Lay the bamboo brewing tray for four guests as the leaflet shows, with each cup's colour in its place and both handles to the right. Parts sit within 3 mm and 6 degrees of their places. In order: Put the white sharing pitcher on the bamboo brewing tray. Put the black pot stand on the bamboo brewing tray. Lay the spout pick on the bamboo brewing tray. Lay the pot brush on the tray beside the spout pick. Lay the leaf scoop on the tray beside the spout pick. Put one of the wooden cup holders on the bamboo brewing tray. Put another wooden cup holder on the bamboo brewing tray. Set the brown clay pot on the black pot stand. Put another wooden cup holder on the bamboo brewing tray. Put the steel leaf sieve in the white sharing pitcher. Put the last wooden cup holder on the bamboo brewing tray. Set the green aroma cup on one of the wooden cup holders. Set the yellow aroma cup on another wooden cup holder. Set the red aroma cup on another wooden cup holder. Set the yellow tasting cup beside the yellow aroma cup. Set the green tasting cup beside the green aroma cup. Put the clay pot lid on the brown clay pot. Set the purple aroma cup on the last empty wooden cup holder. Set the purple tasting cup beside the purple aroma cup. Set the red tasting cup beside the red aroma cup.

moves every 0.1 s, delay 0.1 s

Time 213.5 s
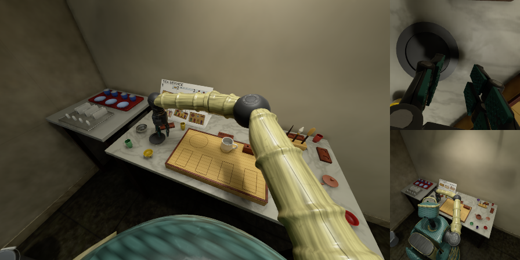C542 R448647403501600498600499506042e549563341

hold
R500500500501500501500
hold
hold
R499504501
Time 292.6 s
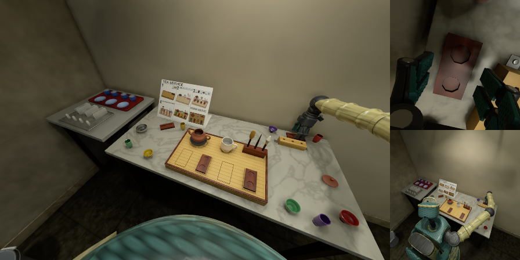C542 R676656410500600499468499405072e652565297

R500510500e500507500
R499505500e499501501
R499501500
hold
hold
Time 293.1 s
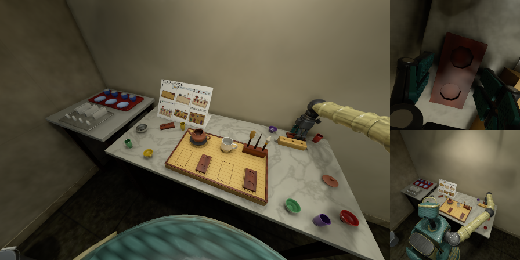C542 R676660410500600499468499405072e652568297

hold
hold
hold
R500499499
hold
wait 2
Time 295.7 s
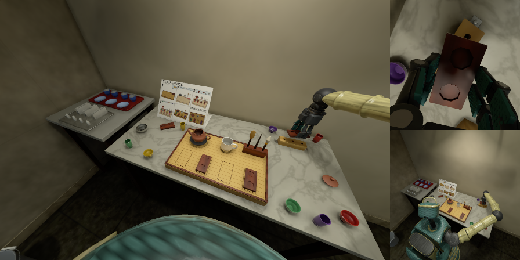C542 R654635389501600501495501400054e664546275

R455499457498485501500e512494472
R454499457499484501500e510494474
R454500458499484501500e508494477
R454500458499485501500e507495479
R454500458499485501500e506497482
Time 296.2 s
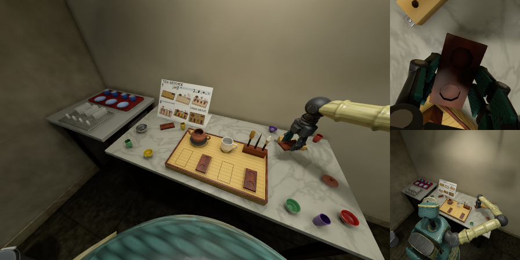C542 R629634366500600500524500403054e670541259

R455500459499484501500e504497486
R454500459499484501500e502495489
R453500459499485500500e501497493
R452500460499484500500e500497497
R450501464499483501500e497496504
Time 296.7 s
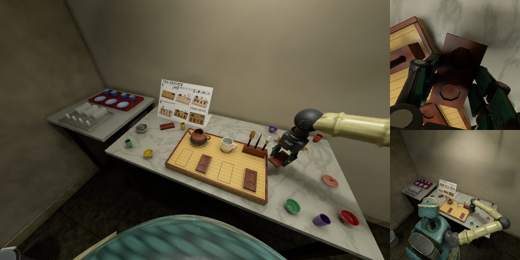C542 R604634343501600500551500414054e673539251

R448502468499484501500e494495512
R445503475499483501500e489492523
R442504483499482501500e483492536
R440506494499483500500e477494548
R440507504499484500500e470495555
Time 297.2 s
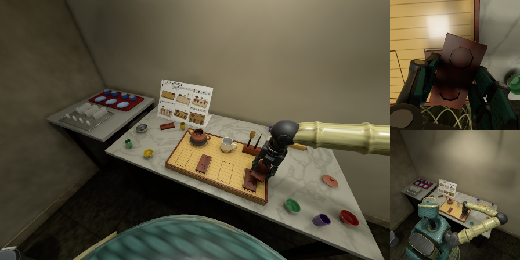C542 R575635329500600500576499435054e667535261

R441508512499484501500e466497557
R444509516500485501500e464500555
R452511515500487501500e466504548
R461513513500490501500e472507538
R475513509501494501500e481508525
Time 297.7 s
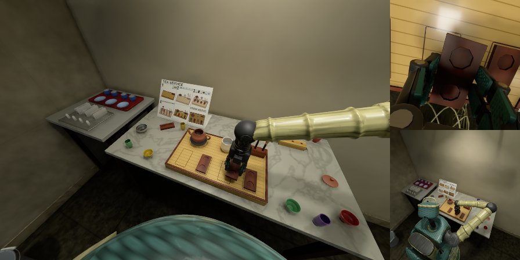C542 R546640335501600498591499458054e649534290

R487512505501496501500
R495507502
hold
R499500500
hold
hold
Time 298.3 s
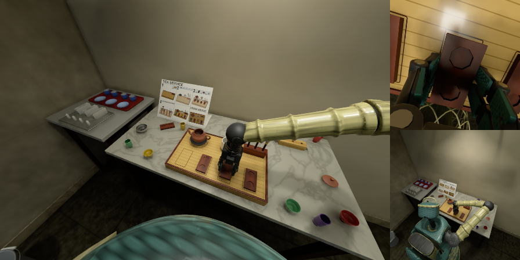C542 R541644337500600499593500462054e643536298

hold
R500500500
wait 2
R500505501
R500509501
R499510500
R499508500
R500506500e501506502
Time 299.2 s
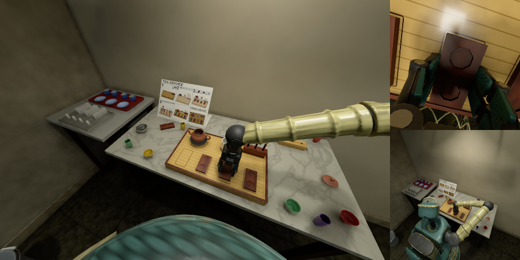C542 R541647337500600499593500462054e643538299

R500505500500499500500
R500503500
R499501500
hold
hold
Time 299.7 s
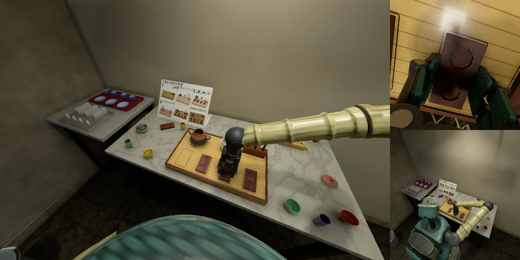C542 R541650337500600499593500463054e643540300

R500501500500500500514
hold
hold
hold
hold
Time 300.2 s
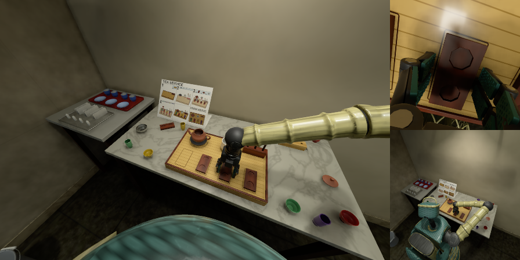C542 R541650337500600499593500463068e643540300

hold
R499494500
R499487500
R500479500e502489493
R500475500e503488491
R500479500e503490492
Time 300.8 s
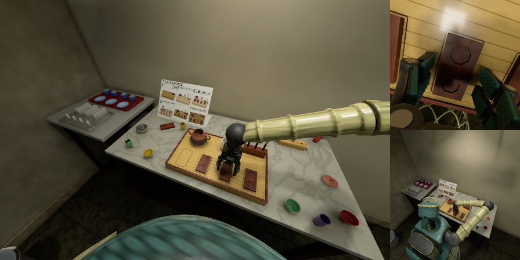C542 R541643337500600499593500463068e643537298

R500486500
R500493500
hold
R499500500
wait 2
B500500507
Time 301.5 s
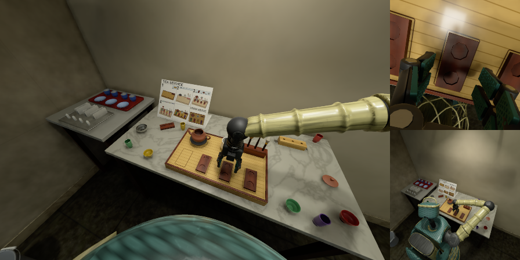C542 R541638337500600499593500463068e644533296

B500500520
B500500535
R498500501 B500500547
B500500557
B500500565
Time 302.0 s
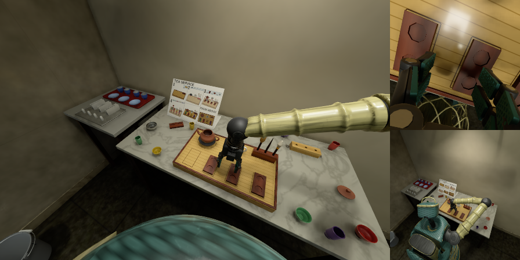C542 R541638337500600499593500463068e643533296

R499500500 B500500570
B500500572
B500500570
B500500565
B500500557
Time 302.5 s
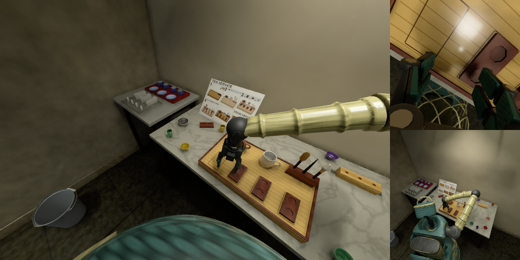C542 R540638337500600499593500463068e643533296

B500500546
B500500534
B500500520
R501500499
R502500499
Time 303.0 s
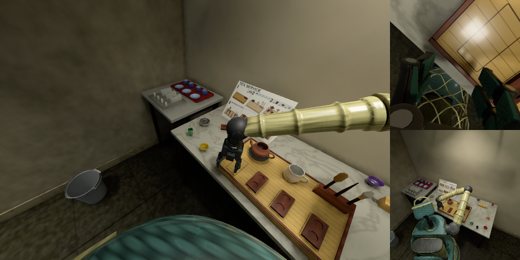C542 R540638337500600499593500463068e643533296

hold
hold
hold
R499494503500500500528
R499489508
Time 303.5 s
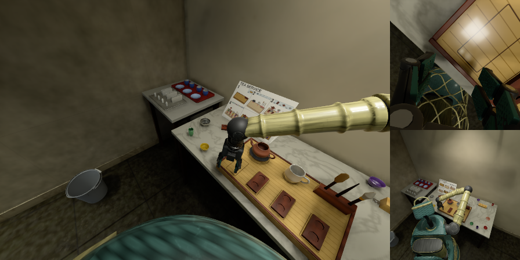C542 R541638337500600499593500463068e644533296

R496487519
R493488531500501500500e489499511
R492491544e485504517
R491495553500502500500e478506523
R489498558e475508526
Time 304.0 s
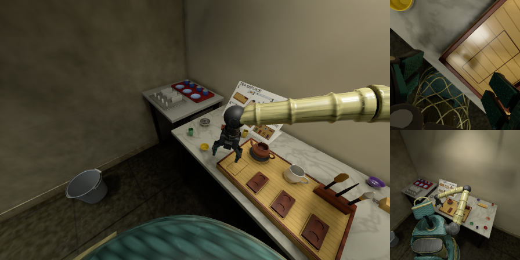C542 R538632351500600499593500463096e639532300

R488499559501501500500e473510527
R488501560501501500500e472511527
R488503560501502500500e471514527
R489504560e468515527
R489506560501501500500e467517526
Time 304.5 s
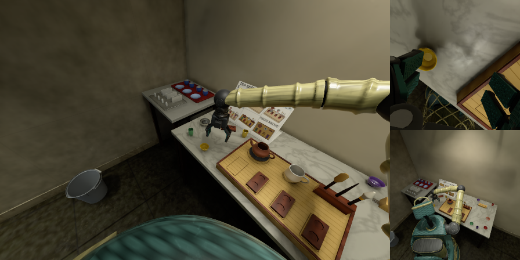C542 R532632384500600498591500460096e624538315

R489507560502502500500e465519526
R489509559e464521525
R489511559502501500500e460522525
R489512559e456524524
R489513557501502499500e452529523
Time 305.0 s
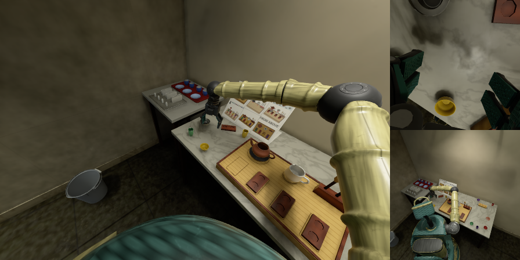C542 R525638420499600498590500457096e598552332

R490513555
R492515546502501500500
R494515536
R496515523502501499500
R497512512
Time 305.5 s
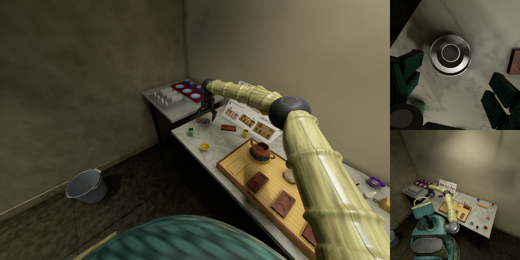C542 R521644443499600497590500456096e577564340

R499507504
R501502501
hold
hold
R499506499
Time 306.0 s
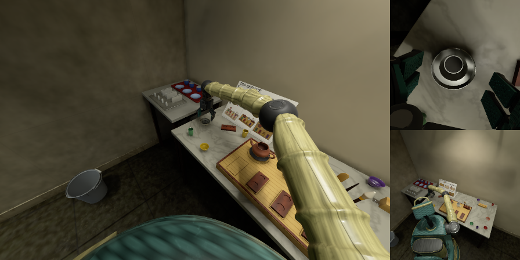C542 R520648447500600499589500455096e572568341

R498513499501500500500e502510501
R498518499
R499520499
R500516500
R500512500
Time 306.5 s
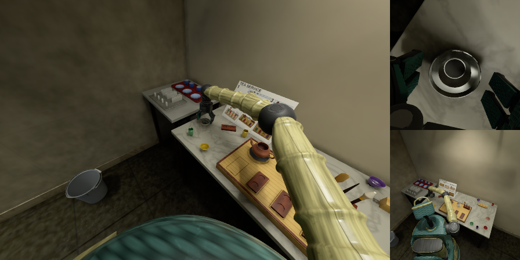C542 R520655446500600500589500455096e573572341

R500507500
hold
hold
hold
hold
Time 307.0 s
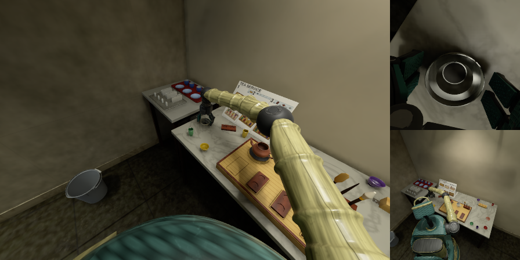C542 R520658446500600500589500455096e572574341

R499500500500500500472
hold
R500499499
hold
hold
hold
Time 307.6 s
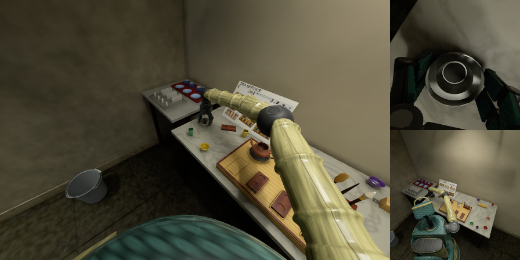C542 R520658446500600500589500455075e572573341

hold
R500500500500500500490
hold
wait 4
R499493500
R500486499
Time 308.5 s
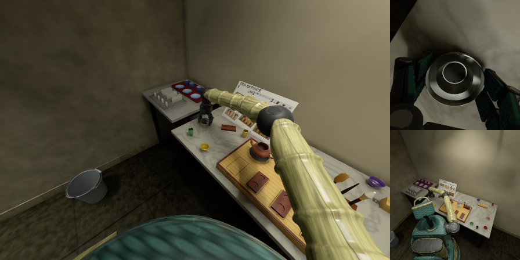C542 R520658446500600500589500455075e572573341

R506479493
R513475485e529479494
R523472475e546474488
R530473466e554469483
R534474461e557469478
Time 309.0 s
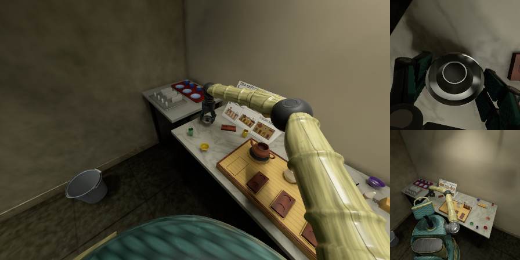C542 R525647440500600501589500455075e585563338

R536475458e555471475
R537477457e553474472
R537477457e550477470
R537478457e547478468
R538478457e546479465
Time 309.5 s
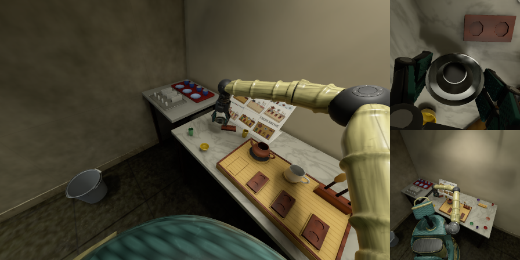C542 R544634418500600501589501455075e615547323

R539480456e544481463
R539482456e542483461
R538485455e540487460
R538487455e539490458
R538490455e538494457
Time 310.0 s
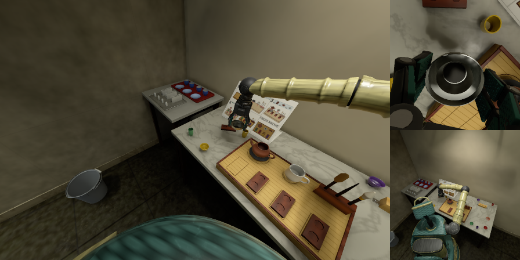C542 R565624394500600501589501455075e639537302

R539492455e536495455
R540496454e535498453
R540499453e534502451
R540501454e532506450
R539502454e530507448
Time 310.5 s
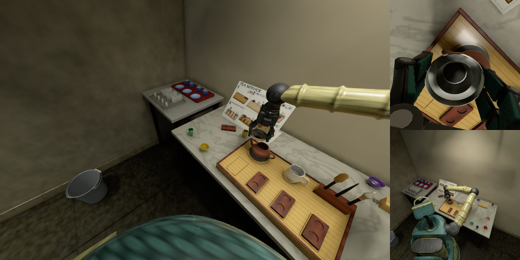C542 R587620369500600501589501455075e660535276

R539503454e527508447
R539503454e525511445
R539504455e522513445
R537505458e519514446
R531507464e514514454
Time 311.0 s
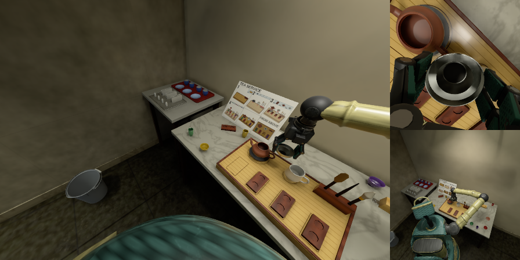C542 R608622344500600501589501455075e675541246

R524509471e510514464
R515510482e506510478
R508510491e503507490
R503506496
R501502499
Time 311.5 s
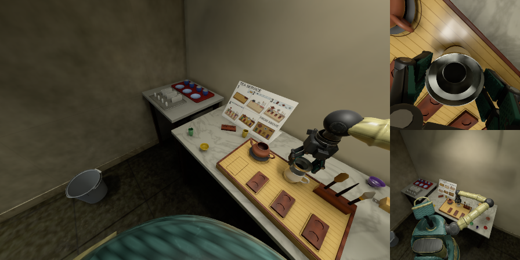C542 R620626331500600500589500455075e680547229

hold
hold
hold
R498500500
R498502500
R499506500
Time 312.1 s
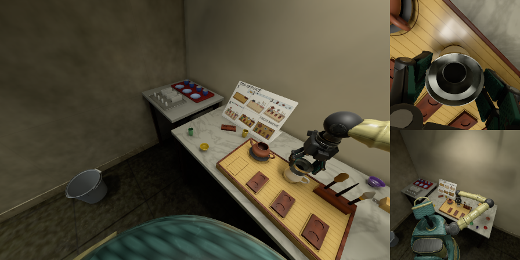C542 R620627331500600500589500455075e680547228

R499511500
R499515499
R499514499
R499510500
R500507500
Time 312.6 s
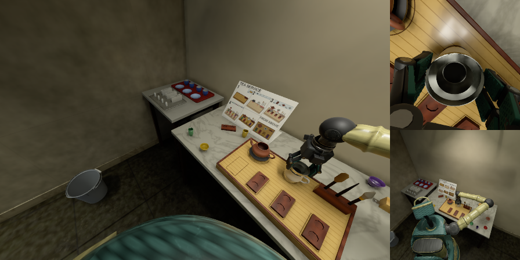C542 R620633330500600500589500455075e680549229

R500505500
R500504500
hold
hold
R499501500500500500515
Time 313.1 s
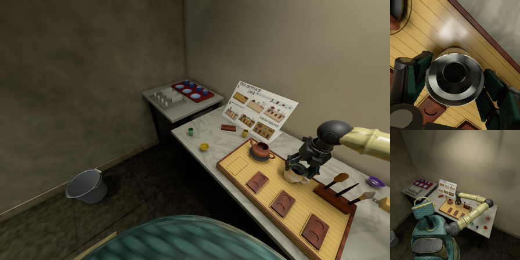C542 R620636330500600500589500455075e680549230

hold
hold
hold
hold
hold
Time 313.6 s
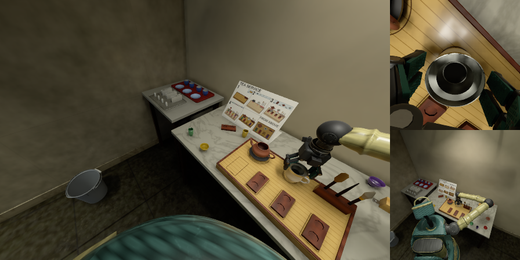C542 R620636330500600500589500455090e680549230

hold
hold
R499499501
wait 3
R499493500e501502498
R498485501
R495477507500503500500
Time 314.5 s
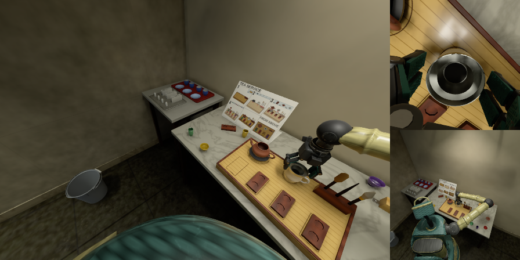C542 R620635331500600500589500455090e680550230

R490472517500506500500
R481476533499511500500
R474484546499515500500e483480552
R472489553500518500500e480485557
R471492554500519500482e477487557
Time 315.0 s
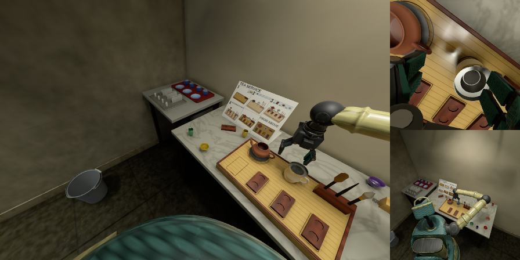C542 R612623344500600499581499441090e675541245

R471495554501518500500e473488557
R469498555501518500500e471490555
R469503555501519500500e469495554
R470507554501519500500e467499552
R471511553501519500500e466502550
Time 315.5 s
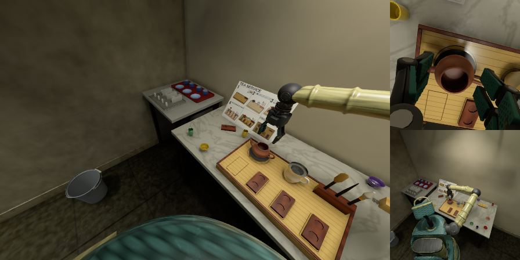C542 R596621374500600498555499416072e659535276

R471514553501519500500e465506548
R472518552501519500500e464510546
R473522551501518500500e463514544
R474525550502518500500e461517543
R474527550502519499500e459520541
